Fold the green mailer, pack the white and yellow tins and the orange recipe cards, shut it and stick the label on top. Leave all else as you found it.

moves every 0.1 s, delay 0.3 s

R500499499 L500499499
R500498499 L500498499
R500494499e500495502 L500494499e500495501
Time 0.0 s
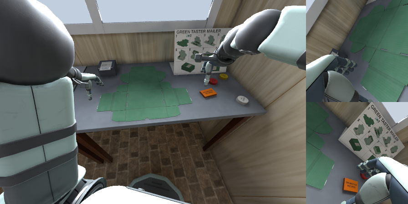C550 R555570345500600500520500598081t513490603i518589604m503590605r489590602e573512254 L432590344500600500480500402081t513510603i518411604m503411605r489410602e466513279

R500488499e500489501 L500488499e500489502
R500483498e500484502 L500483499e500484502
R501479498e500481501 L500479498e500481501
R501475499e499479501 L500475498e500479499
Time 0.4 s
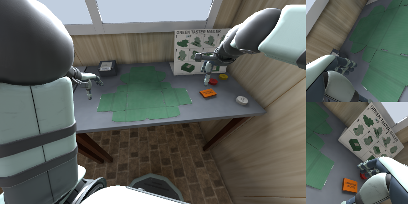C550 R555570345500600500520500598081t513490603i518589604m503590605r489590602e573513254 L432589344500600500480500402081t513510603i518411604m503411605r489410602e466513278

R500474499e498479501 L501474499e500479499
R500478499e499480501 L501477499e500480500
R500479499e500480502 L500479499e500480501
R500480499e500480502 L500479499e500480502
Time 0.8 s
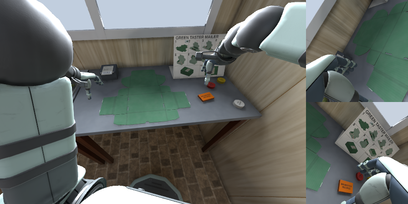C550 R555569345500600500520500598081t513490603i518589604m503590605r489590602e573513254 L432588343500600500480500402081t513510603i518411604m503411605r489410602e466513278

R500479499e500480502 L500479499e500480502
R500478499e499480501 L500478499e500480501
R500479498e500480501 L500479499e500480501
R500480498e500480501 L500479499e500480501
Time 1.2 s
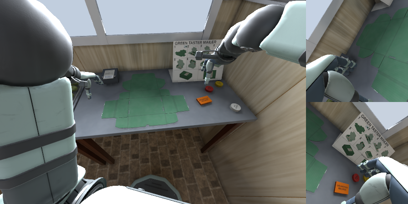C550 R555569345500600500520500598081t513490603i518589604m503590605r489590602e572513254 L432588344500600500480500402081t513510603i518411604m503411605r489410602e466513278

R500479499e500480502 L500479499e500480501
R500478499e500480502 L500479499e500480501
R500479499e500480502 L500479499e500480501
R500480499e500480502 L500480499e500480502
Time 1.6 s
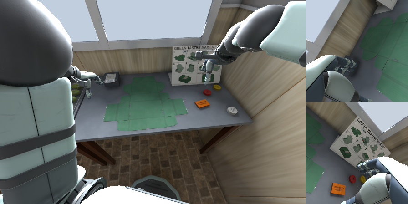C550 R555568345500600500520500598081t513490603i518589604m503590605r489590602e572513254 L432588344500600500480500402081t513510603i518411604m503411605r489410602e466513278

R501480499e500480502 L500479499e500480502
R501480498e500480502 L500479498e500480501
R500478498e500480501 L500478498e500480501
R500478499e499480502 L501479499e500480501
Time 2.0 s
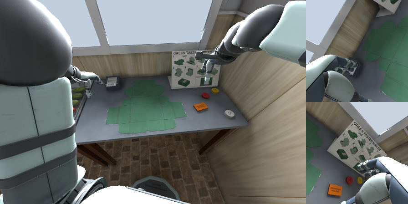C550 R555569345500600500520500598081t513490603i518589604m503590605r489590602e572513254 L432588344500600500480500402081t513510603i518411604m503411605r489410602e466513278

R500481499e500481502 L501482499e500481503
R500486499e502481503 L500485499e500482505
R500491499e501488503 L500490499e500488504
hold
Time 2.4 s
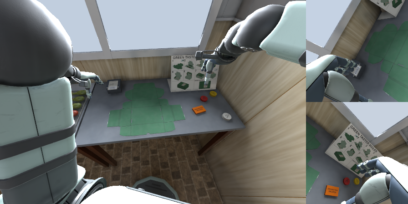C550 R555569345500600500520500598081t513490603i518589604m503590605r489590602e572512254 L432588344500600500480500402081t513510603i518411604m503411605r489410602e466512278

hold
hold
hold
hold
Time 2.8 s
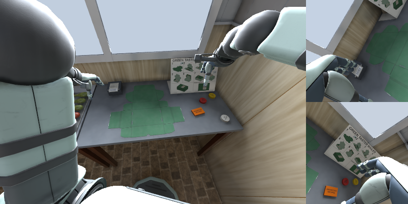C550 R555570345500600500520500598081t513490603i518589604m503590605r489590602e573512254 L432590344500600500480500402081t513510603i518411604m503411605r489410602e466513279

B500500501
B504498510
B510494526
L500500500 B516489543
B520486555
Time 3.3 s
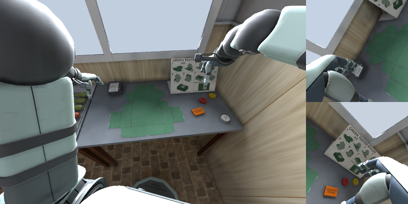C550 R555570345500600500520500598081t513490603i518589604m503590605r489590602e573512254 L432589344500600500480500402081t513510603i518411604m503411605r489410602e466513279

B523485561
R501499498 B524486562
B521487555
B516490544
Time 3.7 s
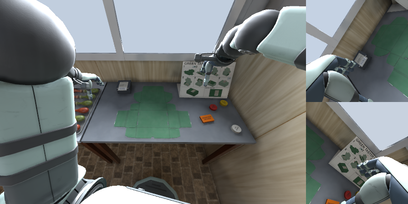C550 R555570345500600500520500598081t513490603i518589604m503590605r489590602e573512255 L432590344500600500480500402081t513510603i518411604m503411605r489410602e466513279

B509494526
hold
hold
hold
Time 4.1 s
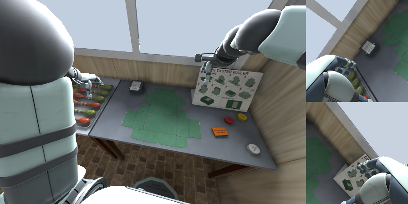C550 R555570344500600500520500598081t513490603i518589604m503590605r489590602e572512253 L432590343500600500480500402081t513510603i518411604m503411605r489410602e466512277

hold
hold
hold
hold
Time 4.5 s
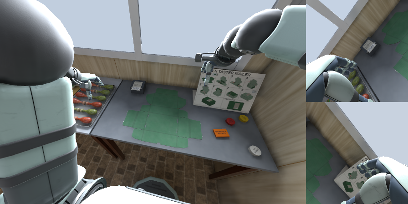C549 R555570345500600501520499598081t513490603i518589604m503590605r489590602e573512254 L432589343500600500480500402081t513510603i518411604m503411605r489410602e466512279

hold
R500499497
Rm500498500
Ri498500500m500483498r500489501
